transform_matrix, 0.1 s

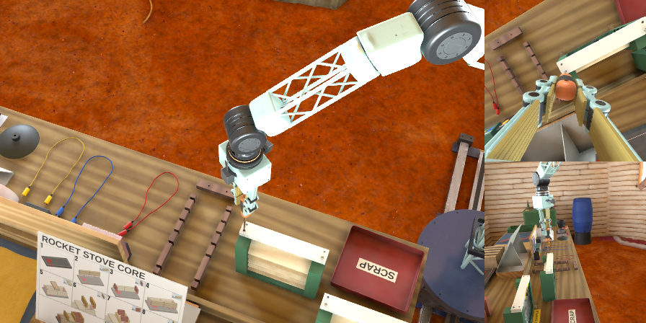R 826 554 384, 0 0 -100, -81 58 0, 29. Base. Camera 539 1312 1822, 20 -51 -84, -93 -36 0
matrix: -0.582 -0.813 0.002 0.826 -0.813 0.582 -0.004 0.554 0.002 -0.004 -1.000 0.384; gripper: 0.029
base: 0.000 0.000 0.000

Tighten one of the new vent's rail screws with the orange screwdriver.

matrix: -0.636 -0.772 0.001 0.826 -0.772 0.636 -0.004 0.555 0.002 -0.003 -1.000 0.380; gripper: 0.021
